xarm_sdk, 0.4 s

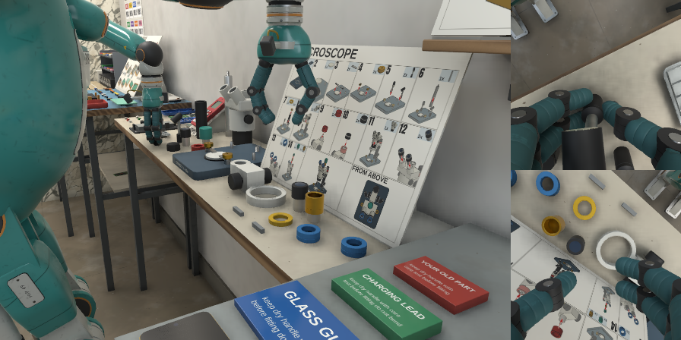R 420 -306 174, -1 -1 -100, -64 77 0, 34, tips 0 -26 145, 12 25 147, -12 25 147. L 353 262 21, 0 -1 -100, 50 86 -1, 7, tips 0 13 145, 12 -11 146, -12 -12 147. Base. Camera 34 -898 305, 46 83 -31, 87 -49 0
right.set_servo_cartesian([419.7, -306.1, 173.8, -180.0, -0.4, -140.0])
right.set_gripper_position(228)
right.move_thumb(0.0, -25.9, 145.4)
right.move_index(11.5, 25.1, 146.6)
right.move_middle(-11.5, 25.0, 146.7)
left.set_servo_cartesian([352.9, 262.1, 21.3, -179.5, 0.3, 149.7])
left.set_gripper_position(47)
left.move_thumb(0.0, 12.8, 144.9)
left.move_index(11.5, -10.9, 145.8)
left.move_middle(-11.5, -11.8, 146.8)
base.move(0.0, 0.0, 0.0)

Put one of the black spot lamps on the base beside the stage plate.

right.set_servo_cartesian([419.8, -306.0, 173.7, -180.0, -0.4, -140.0])
right.set_gripper_position(229)
right.move_thumb(0.0, -26.3, 144.9)
right.move_index(11.5, 25.3, 146.7)
right.move_middle(-11.5, 25.5, 146.8)
left.set_servo_cartesian([352.5, 263.4, 28.8, -179.5, 0.3, 149.7])
left.set_gripper_position(0)
left.move_thumb(0.0, 4.1, 141.4)
left.move_index(11.5, -5.7, 143.6)
left.move_middle(-11.5, -3.6, 143.6)
